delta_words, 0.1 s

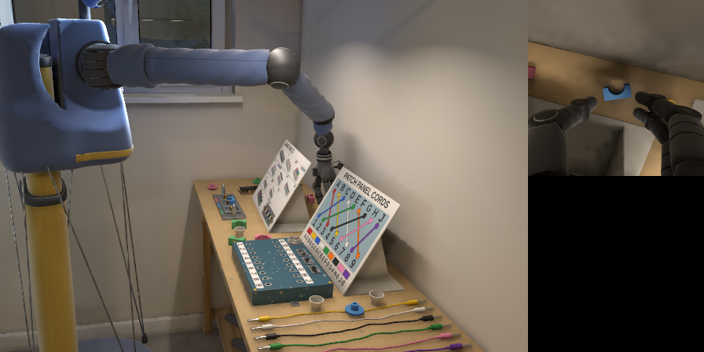R 256 638 1888, 8 100 5, 38 2 -93, 61, tips 0 -43 177, 15 40 178, -15 41 178. Base. Camera 1566, 1 27 96, 100 -2 0

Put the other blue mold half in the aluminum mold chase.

R down 8 tipaway 0 close 1t500499500i500500501m500500500
